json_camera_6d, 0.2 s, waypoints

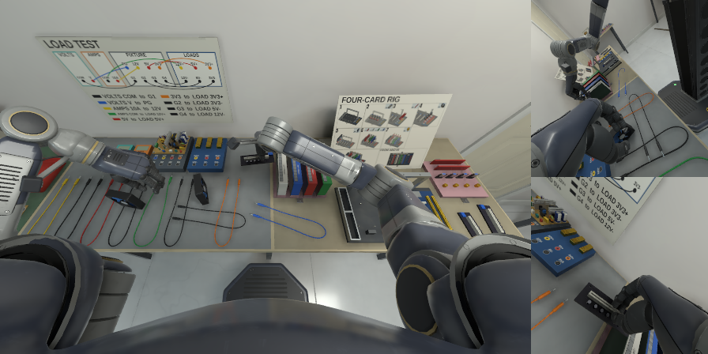R -14 -78 645, -1 53 85, -17 -83 52, 3, tips 15 38 124, 23 56 125, 6 55 125, -9 40 58, -21 40 53. L -328 31 501, 1 54 84, -100 0 0, 23, tips 15 -28 124, 24 -65 125, 6 -66 125, -10 -40 66, -21 -39 60. Base. Head 0 57. Camera 647, 0 -54 -84
{"right": {"position": [-0.014, -0.078, 0.645], "rotation": [-0.985, 0.139, -0.100, -0.171, -0.834, 0.524], "gripper": 0.003, "thumb": [0.015, 0.038, 0.124], "index": [0.023, 0.056, 0.125], "middle": [0.006, 0.055, 0.125], "ring": [-0.009, 0.040, 0.058], "little": [-0.021, 0.040, 0.053]}, "left": {"position": [-0.328, 0.031, 0.501], "rotation": [0.001, 0.842, -0.540, -1.000, 0.005, 0.005], "gripper": 0.023, "thumb": [0.015, -0.028, 0.124], "index": [0.024, -0.065, 0.125], "middle": [0.006, -0.066, 0.125], "ring": [-0.010, -0.040, 0.066], "little": [-0.021, -0.039, 0.060]}, "base": [0.000, 0.000, 0.000], "head": [-0.001, 0.999]}

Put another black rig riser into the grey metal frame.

{"right": {"position": [0.022, -0.047, 0.620], "rotation": [-0.958, 0.237, -0.159, -0.285, -0.808, 0.516], "gripper": 0.000, "thumb": [0.017, 0.056, 0.118], "index": [0.022, 0.048, 0.123], "middle": [0.005, 0.046, 0.122], "ring": [-0.010, 0.041, 0.057], "little": [-0.021, 0.041, 0.051]}, "left": {"position": [-0.327, 0.031, 0.500], "rotation": [0.001, 0.842, -0.540, -1.000, 0.004, 0.004], "gripper": 0.023, "thumb": [0.015, -0.027, 0.125], "index": [0.024, -0.066, 0.125], "middle": [0.006, -0.065, 0.125], "ring": [-0.010, -0.040, 0.066], "little": [-0.021, -0.039, 0.059]}, "base": [0.000, 0.000, 0.000], "head": [-0.003, 0.998]}
